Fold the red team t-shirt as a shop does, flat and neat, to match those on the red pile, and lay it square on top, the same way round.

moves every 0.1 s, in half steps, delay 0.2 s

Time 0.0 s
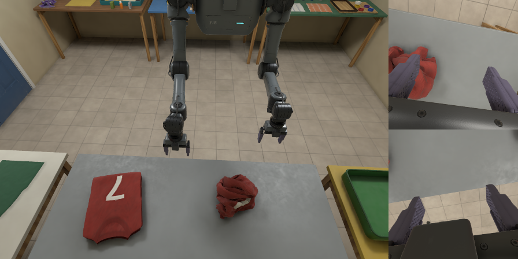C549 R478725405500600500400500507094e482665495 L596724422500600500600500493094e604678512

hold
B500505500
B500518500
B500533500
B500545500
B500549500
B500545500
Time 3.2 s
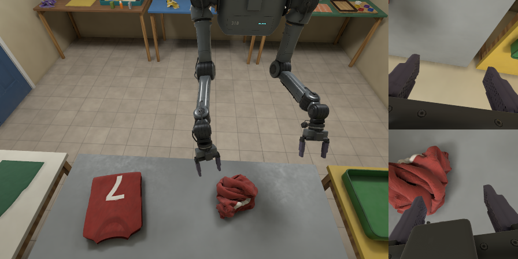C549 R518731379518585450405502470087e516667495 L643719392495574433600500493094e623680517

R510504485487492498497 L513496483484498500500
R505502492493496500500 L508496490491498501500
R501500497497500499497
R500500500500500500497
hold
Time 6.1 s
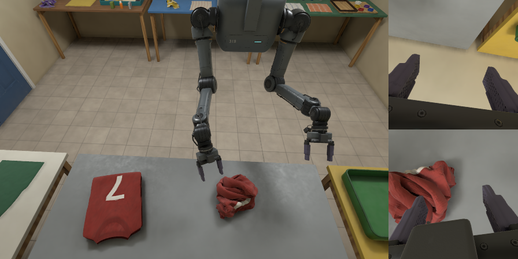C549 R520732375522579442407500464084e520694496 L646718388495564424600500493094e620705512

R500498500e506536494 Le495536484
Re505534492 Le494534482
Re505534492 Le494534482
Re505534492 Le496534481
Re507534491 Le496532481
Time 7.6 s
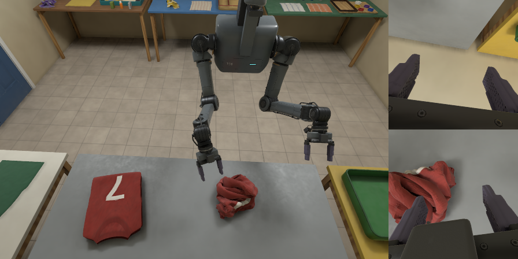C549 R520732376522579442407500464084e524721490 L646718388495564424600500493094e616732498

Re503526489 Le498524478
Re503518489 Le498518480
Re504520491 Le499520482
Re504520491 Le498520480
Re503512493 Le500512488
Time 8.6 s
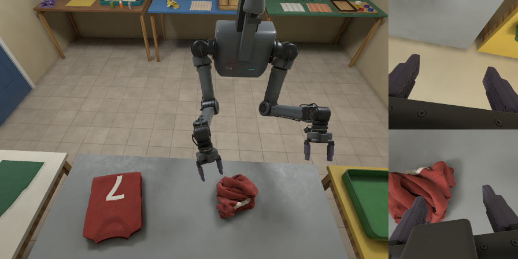C549 R520732375522579442407500464084e524727487 L646718388495564424600500494094e616737493

Re502524485 Le498524478
Re502520487 Le499520482
Re501516490 Le501516486
Re502514492 Le500514488
Re502514492 L500502500e500514488
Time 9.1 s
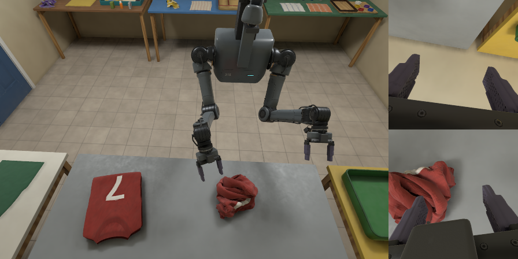C549 R520732375522579442407500464084e525733483 L646718388495564424600500493094e616743487

R500502500e500512493 Le501512490
R500502500e501510495 Le500510493
Re502508496
L500502500
Re501504497 Le498504497
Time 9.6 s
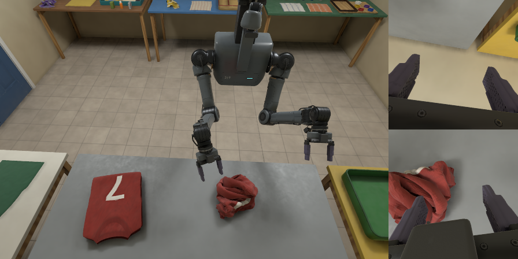C549 R520732375522579442407500464084e525736482 L646718388495564424600500494094e616746484

hold
hold
hold
hold
R503516493
R505534485
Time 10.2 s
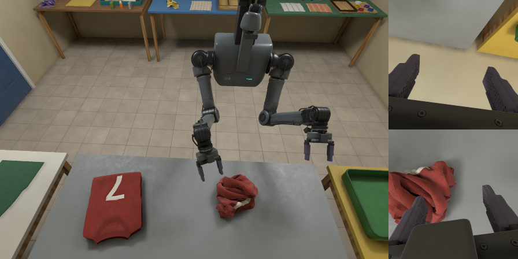C549 R520732375522579442407500464084e525737481 L646718388495564424600500494094e616746484

R507552477
R508564470
R508570467
R508570467
R509568469
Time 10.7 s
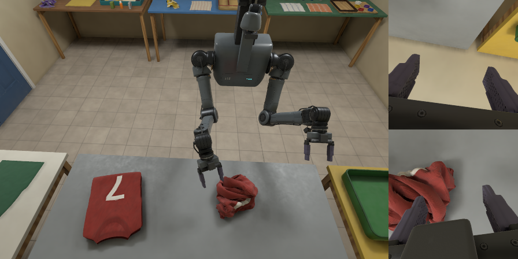C549 R522744369522579443407500464084e522738482 L646718388495564424600500494094e616746484

R509568469
R508568467
R509568469
R506554475
R503536482
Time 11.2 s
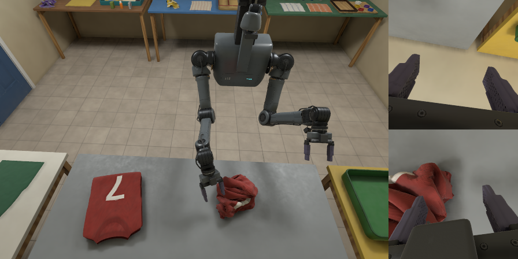C549 R524764360522579443407500464084e518737480 L646718388495564424600500494094e616747484

R504518491
hold
R500500500
hold
hold
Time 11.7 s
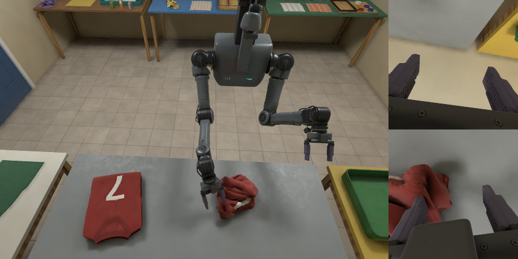C549 R525771357522579442407500464084e517735479 L646718388495564424600500494094e616747484

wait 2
R502502499
R502506499
R501508497
R501512497
R501512497
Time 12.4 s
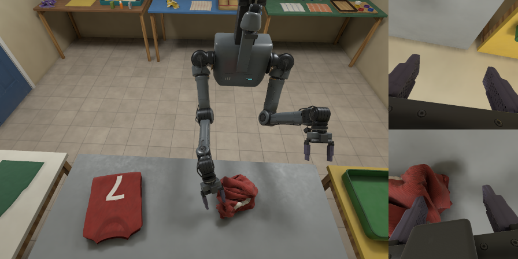C549 R525772357522579442407500464084e517735478 L646718388495564424600500494094e616746484

R501510497
R502510496
R502512496
R501512497
R502512499
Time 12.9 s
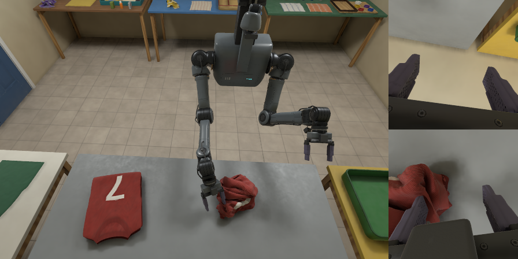C549 R526775356522579442407500464084e516734478 L646718388495564424600500494094e616747484

R502510499
R501510497
R501512497
R502512496
R502512496
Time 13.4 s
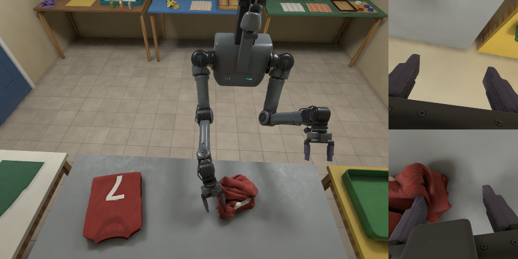C549 R526778355522579442407500464084e516734477 L646718388495564424600500494094e616747484

R501510497
R501510497
R502512499
R502512499502500499500
R501514497
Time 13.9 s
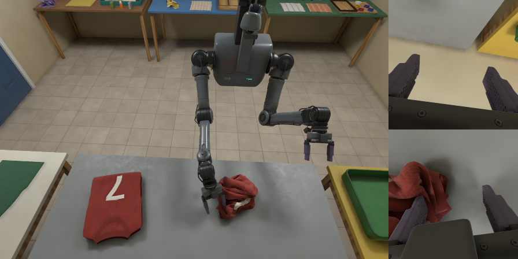C549 R527781354522579442407500464084e515732476 L646718388495564424600500494094e616747484

R501512497
R502512499
R502514499
R502514499
R502516499
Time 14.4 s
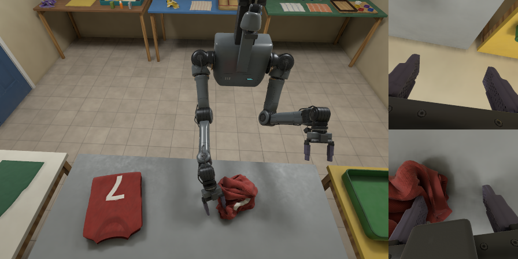C549 R527784353523579443407501464084e515730475 L646718388495564424600500494094e616747484

R502518499
R499500503500500500500
hold
hold
hold
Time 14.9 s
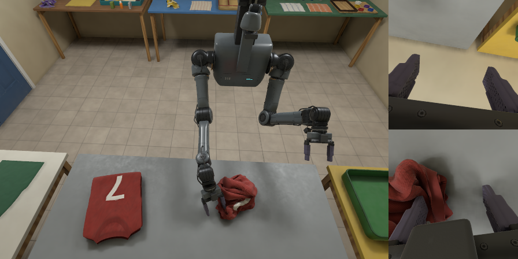C549 R527784353524578443407503464084e515730474 L646718388495564424600500494094e616747484

hold
R502504503499500503500
hold
R501504502
hold
